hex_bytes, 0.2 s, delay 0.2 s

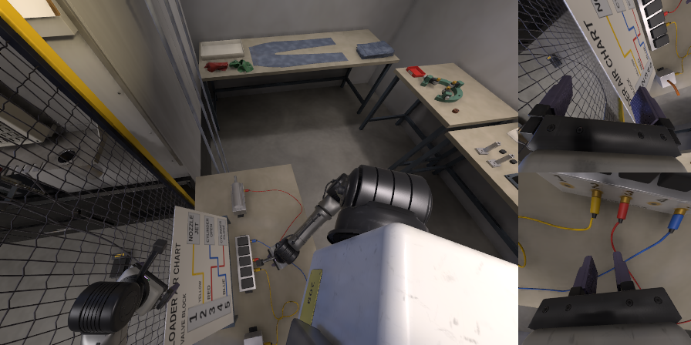R 69 926 48, -26 96 -12, -49 -3 87, 29. L -279 557 -22, -4 98 18, 85 13 -51, 94. Base. Camera 1024, 0 87 49, 100 0 0

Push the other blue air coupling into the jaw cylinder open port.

8385A280189382A64AB21800800800800800800000800800800
